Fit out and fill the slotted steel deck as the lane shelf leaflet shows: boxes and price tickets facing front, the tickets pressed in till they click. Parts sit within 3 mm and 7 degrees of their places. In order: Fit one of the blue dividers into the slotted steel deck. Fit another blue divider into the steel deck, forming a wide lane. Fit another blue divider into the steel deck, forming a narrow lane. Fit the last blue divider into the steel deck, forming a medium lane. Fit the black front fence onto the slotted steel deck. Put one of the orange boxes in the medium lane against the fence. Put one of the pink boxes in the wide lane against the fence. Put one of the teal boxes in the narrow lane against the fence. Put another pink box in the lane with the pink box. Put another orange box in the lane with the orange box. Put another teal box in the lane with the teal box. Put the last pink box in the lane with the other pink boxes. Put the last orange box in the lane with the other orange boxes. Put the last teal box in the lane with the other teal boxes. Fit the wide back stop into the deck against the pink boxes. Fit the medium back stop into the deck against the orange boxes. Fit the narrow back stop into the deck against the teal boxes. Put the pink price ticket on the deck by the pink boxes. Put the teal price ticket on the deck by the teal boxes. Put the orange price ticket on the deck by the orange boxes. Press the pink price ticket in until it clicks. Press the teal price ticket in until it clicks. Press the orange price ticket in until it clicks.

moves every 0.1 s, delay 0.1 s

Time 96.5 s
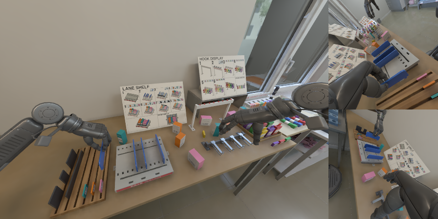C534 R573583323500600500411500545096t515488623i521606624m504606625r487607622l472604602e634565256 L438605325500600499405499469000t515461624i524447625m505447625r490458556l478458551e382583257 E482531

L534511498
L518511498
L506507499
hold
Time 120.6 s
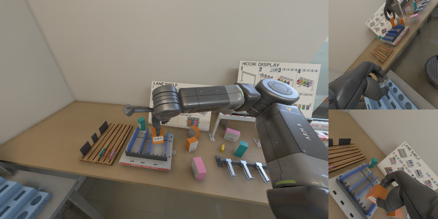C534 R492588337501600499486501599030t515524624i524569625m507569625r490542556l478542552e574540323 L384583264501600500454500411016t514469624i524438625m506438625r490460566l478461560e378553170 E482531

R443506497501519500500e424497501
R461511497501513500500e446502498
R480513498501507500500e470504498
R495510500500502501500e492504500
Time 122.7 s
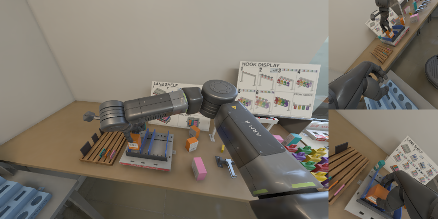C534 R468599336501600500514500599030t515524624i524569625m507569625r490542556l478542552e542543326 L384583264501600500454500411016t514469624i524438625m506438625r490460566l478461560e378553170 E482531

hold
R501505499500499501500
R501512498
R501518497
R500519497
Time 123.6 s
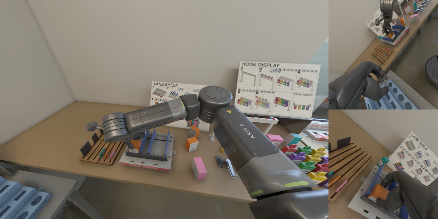C534 R468608334500600500513500599030t515524624i524569625m507569625r490542556l478542552e541549327 L384583264501600500454500411016t514469624i524438625m506438625r490460566l478461560e378553170 E482531

R501500500t500499500m500502500r500499500
Rt500499500i500502500m500502500
Rt500498500i500503500m500503500
Rt500496500i500505500m500505500r500500501l500499501
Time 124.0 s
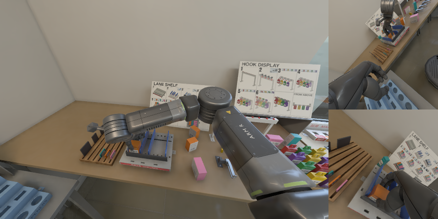C534 R468608334500600500513500599035t515522624i524571626m507571625r490541556l478542551e541549327 L384583264501600500454500411016t514469624i524438625m506438625r490460566l478461560e378553170 E482531

Rt500496500r500499504l500500503
Rr500501505l501498505
Rt500499500r500499506l500499503
R501498500l501498504
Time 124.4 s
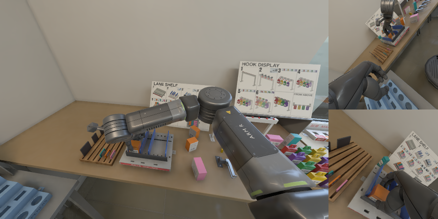C534 R468608334500600500513500599043t515518624i524576626m507576625r490541560l478540555e541549327 L384583264501600500454500411016t514469624i524438625m506438625r490460566l478461560e378553170 E482531

R501491500r500498503
R501481500t500498500i500502500m500502500r500500502l501499503e500487498
R501464500t500496500i500504500m500504500r500500502e501477496
R503450500
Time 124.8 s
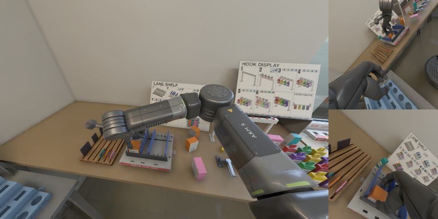C534 R468604334500600500513500599045t515517624i524577626m507577625r490540564l479539559e542547326 L384583264501600500454500411016t514469624i524438625m506438625r490460566l478461560e378553170 E482531

R508441500r500500501e510464492
R517445501e518460490
R536460502e535468492
R554480502
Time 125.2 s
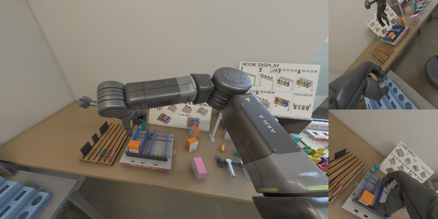C534 R474581335500600500513500599051t515514624i524579626m507580625r490540566l479539559e550531323 L384584264501600500454500411016t514469624i524438625m506438625r490460566l478461560e378553170 E482531

R567493504
R570498504
R571499504
R570500503e570511481
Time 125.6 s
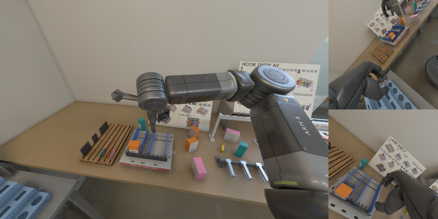C534 R500580336500600500513500599051t515514624i524579626m507580625r490540566l479539559e576533320 L384584264501600500454500411016t514469624i524438625m506438625r490460566l478461560e378553170 E482531

R570499503e570513474
R570500503e569515467
R570499504
R571500504
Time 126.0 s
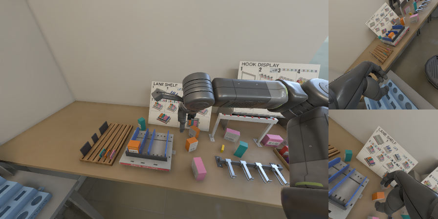C534 R524580337500600500512500599051t515514624i524579626m507580625r490540566l479539559e597538312 L384584264501600500454500411016t514469624i524438625m506438625r490460566l478461560e378553170 E482531

R571500504
R571500504
R570500504500501500500
R570500504
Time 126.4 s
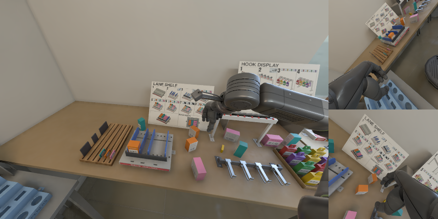C534 R555580339499600500513500599051t515514624i524579626m507580625r490540566l479539559e624552288 L384584264501600500454500411016t514469624i524438625m506438625r490460566l478461560e377553170 E482531

R570499504
R570500505
R569500505
R570500505e509523459
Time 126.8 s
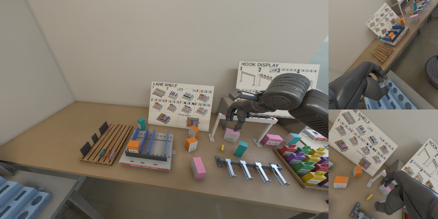C534 R579580340499600500513500599051t515514624i524579626m507580625r490540566l479539559e631561272 L384583264501600500454500411016t514469624i524438625m506438625r490460566l478461560e377553170 E482531

R570500504e505521466
R569500504e503518472
R568500504e502511477
R569500504e501508483
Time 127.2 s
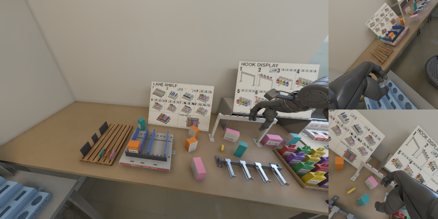C534 R610580342499600500513500599051t515514624i524579626m507580625r490540566l479539559e634570255 L384583264501600500454500411016t514469624i524438625m506438625r490460566l478461560e377553170 E482531

R569500504e500507490
R569499505e500503495
R569500504e500499501
R568501504500501499500e500497506
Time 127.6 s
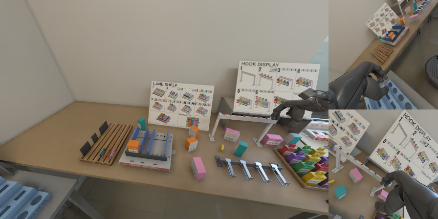C534 R638580343499600500513501599051t515514624i524579626m507580625r490540566l479539559e634571253 L384583264501600500454500411016t514469624i524438625m506438625r490460566l478461560e377553170 E482531

R558510504e500498506
R547524504e500500501
R528541507e500504494
R513554512e500506493
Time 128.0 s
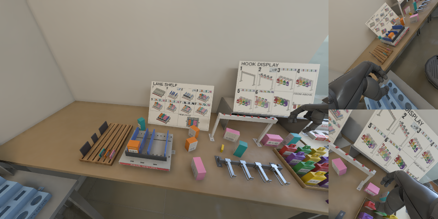C534 R657586344499600500514501599051t515514624i524579626m507580625r490540566l479539559e634571254 L384583264501600500454500411016t514469624i524438625m506438625r490460566l478461560e377553170 E482531

R504556524e499503503
R503547534e498497517
R501531534
R500519524
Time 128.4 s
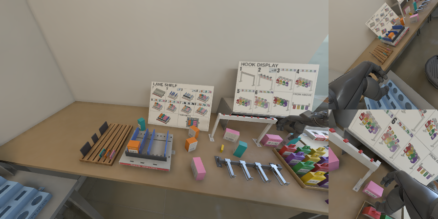C534 R660606353499600499514501599051t515514624i524579626m507580625r490540566l479539559e634572257 L384584264500600500454500411016t514469624i524438625m506438625r490460566l478461560e377553170 E482531

R498508513
R498502505
hold
hold
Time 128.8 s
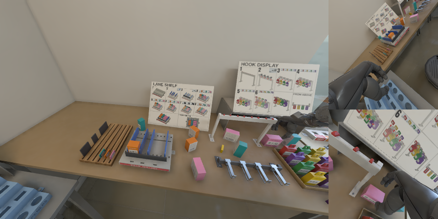C534 R660610358499600500514500599051t515514624i524579626m507580625r490540566l479539559e633569261 L384584264500600500454500411016t514469624i524438625m506438625r490460566l478461560e377553170 E482531

hold
hold
hold
R497499502
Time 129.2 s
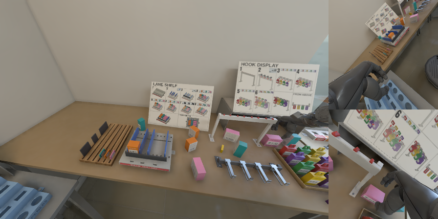C534 R660610358500600500514500599051t515514624i524579626m507580625r490540566l479539559e633569261 L384584264500600500454500411016t514469624i524438625m506438625r490460566l478461560e377553170 E482531

R496499502
hold
hold
hold
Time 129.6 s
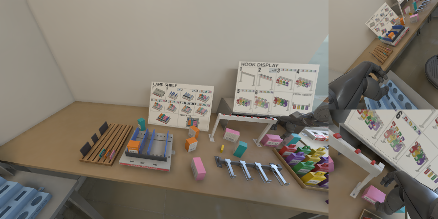C534 R659610358500600500514500599051t515514624i524579626m507580625r490540566l479539559e633569261 L384584264500600500454500411016t514469624i524438625m506438625r490460566l478461560e377553170 E482531

R500505501
R501511502
R501518502
R500520501
R499518501
